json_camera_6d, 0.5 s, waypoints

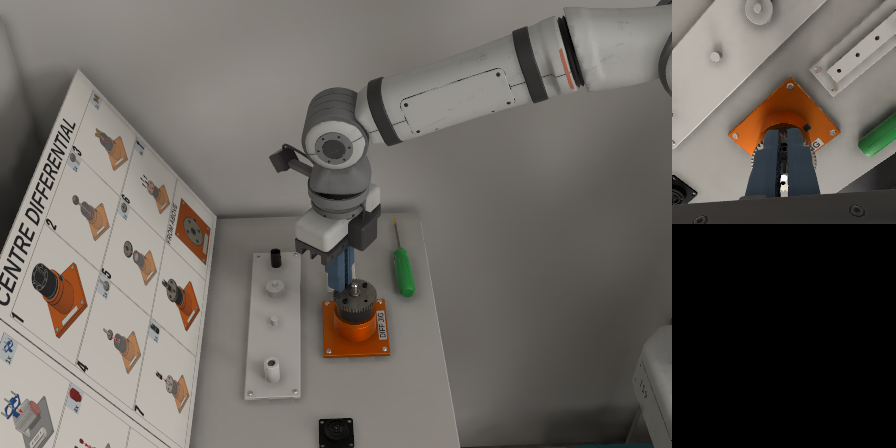R 5 67 1017, 2 76 65, 59 -53 61, 5. Base. Camera 794, -2 -76 -65
{"arm": {"position": [0.005, 0.067, 1.017], "rotation": [-0.811, -0.370, 0.453, 0.585, -0.535, 0.610], "gripper": 0.005}, "base": [0.000, 0.000, 0.000]}

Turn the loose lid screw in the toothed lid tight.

{"arm": {"position": [0.009, 0.065, 1.020], "rotation": [-0.424, -0.586, 0.690, 0.905, -0.287, 0.313], "gripper": 0.000}, "base": [0.000, 0.000, 0.000]}
